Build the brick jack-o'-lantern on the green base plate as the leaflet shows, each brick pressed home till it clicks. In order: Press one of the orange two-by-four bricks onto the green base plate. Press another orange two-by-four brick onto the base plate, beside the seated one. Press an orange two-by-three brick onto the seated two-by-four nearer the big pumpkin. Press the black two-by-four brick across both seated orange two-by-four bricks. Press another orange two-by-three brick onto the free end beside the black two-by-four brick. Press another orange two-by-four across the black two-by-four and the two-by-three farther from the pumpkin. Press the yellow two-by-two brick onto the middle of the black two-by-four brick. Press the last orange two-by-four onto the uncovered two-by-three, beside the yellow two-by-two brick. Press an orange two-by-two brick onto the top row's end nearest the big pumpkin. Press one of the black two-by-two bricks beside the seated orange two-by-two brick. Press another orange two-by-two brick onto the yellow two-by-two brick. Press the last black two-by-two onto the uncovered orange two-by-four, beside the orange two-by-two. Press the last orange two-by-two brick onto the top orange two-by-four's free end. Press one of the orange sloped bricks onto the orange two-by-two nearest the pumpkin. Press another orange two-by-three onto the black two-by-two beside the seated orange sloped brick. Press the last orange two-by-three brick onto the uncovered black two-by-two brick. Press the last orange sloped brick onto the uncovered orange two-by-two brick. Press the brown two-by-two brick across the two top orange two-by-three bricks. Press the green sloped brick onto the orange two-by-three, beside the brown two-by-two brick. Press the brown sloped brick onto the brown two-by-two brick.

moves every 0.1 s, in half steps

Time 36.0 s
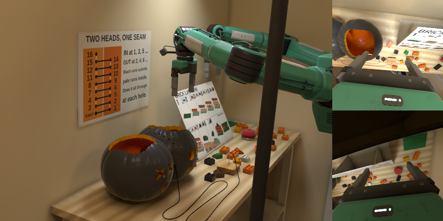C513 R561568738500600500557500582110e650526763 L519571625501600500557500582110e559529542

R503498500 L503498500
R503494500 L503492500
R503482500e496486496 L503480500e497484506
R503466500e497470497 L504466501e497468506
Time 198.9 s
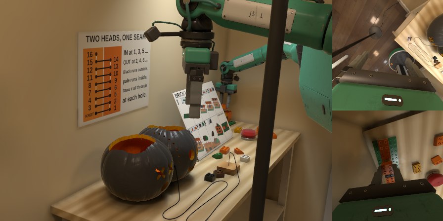C513 R586617785498600499582501443030e642526719 L515545451501600500499500600110e595504407

hold
hold
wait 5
R503496497
hold
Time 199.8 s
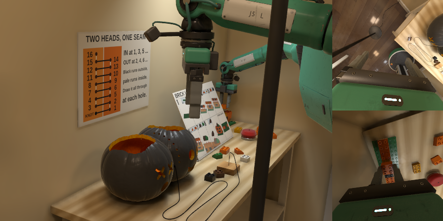C513 R586617785499600499582501442030e642526719 L515545451501600500499500600110e595504407

R503496497
hold
hold
R497506497
R494518497500500497500
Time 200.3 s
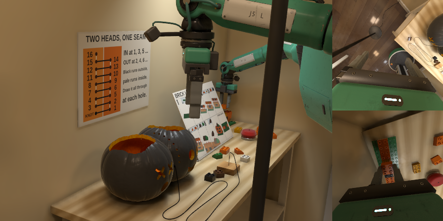C513 R586618785498600499582501442030e641526719 L515545451501600500499500600110e595504407

R494522497
R499518499
R501512496
R501508496
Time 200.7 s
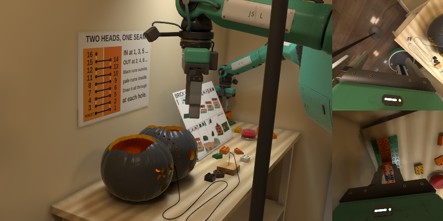C513 R585622784500600499582499442030e638528719 L515545451501600500499500600110e595504407

R503504497
R501504499
R501508499
R501514499
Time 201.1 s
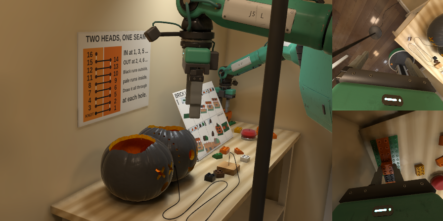C513 R585624784500600499582500442030e637528719 L515545451501600500499500600110e595504407

R501520499
R501522499
R501522499
hold
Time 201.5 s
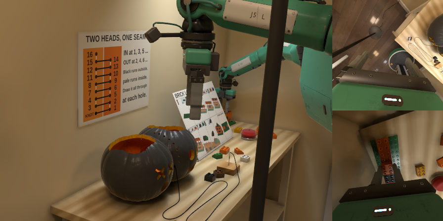C513 R585625784499600500582501442030e635528719 L515546450501600501499499600110e595504407

R500516497
R500510497
R501508499
hold
